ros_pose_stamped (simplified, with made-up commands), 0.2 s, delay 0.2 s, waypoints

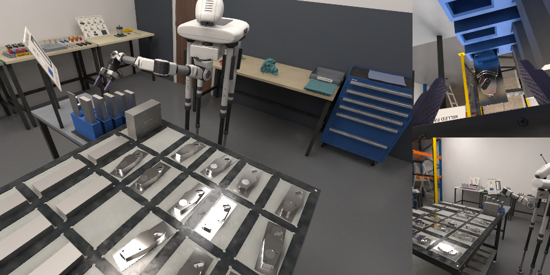R 635 -558 187, 69 -19 -70, 26 96 0, 96. Base. Camera 1751 503 820, -78 -23 -58, -32 94 6
pose: {position: {x: 0.6353, y: -0.5578, z: 0.1874}, orientation: {x: 0.123, y: 0.915, z: -0.053, w: 0.382}}
gripper: {position: 0.0960}
base: {forward: 0.0000, left: 0.0000, turn_left: 0.000}

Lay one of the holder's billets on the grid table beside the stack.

pose: {position: {x: 0.5534, y: -0.5045, z: 0.1973}, orientation: {x: 0.119, y: 0.912, z: -0.054, w: 0.388}}
base: {forward: -0.0001, left: -0.0001, turn_left: 0.000}
